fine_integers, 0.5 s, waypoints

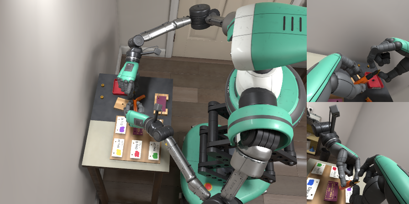R 505 -25 850, -14 47 -87, 27 87 42, 11, tips 18 28 106, 18 66 108, 6 44 74, -10 40 66, -21 39 60. L 497 0 821, 15 -87 -46, -98 -17 0, 10, tips 15 -31 126, 24 -57 126, 5 -56 126, -10 -43 57, -21 -39 54. Base. Camera 381 687 1988, 3 -52 -85, -99 -11 4
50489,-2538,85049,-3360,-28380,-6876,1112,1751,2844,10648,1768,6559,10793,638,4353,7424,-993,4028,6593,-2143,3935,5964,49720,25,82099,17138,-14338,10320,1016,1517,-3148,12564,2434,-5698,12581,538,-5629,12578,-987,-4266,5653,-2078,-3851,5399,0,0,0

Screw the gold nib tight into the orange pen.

50431,-2269,85095,2546,-29344,-7685,1110,1796,2885,10682,1768,6502,10768,637,4359,7440,-997,4010,6539,-2074,3948,5925,49739,48,82092,17132,-14333,10321,0,1706,-5568,11740,2130,-4667,12199,499,-4431,11896,-1009,-4205,5655,-2053,-3924,5414,2,-7,-2
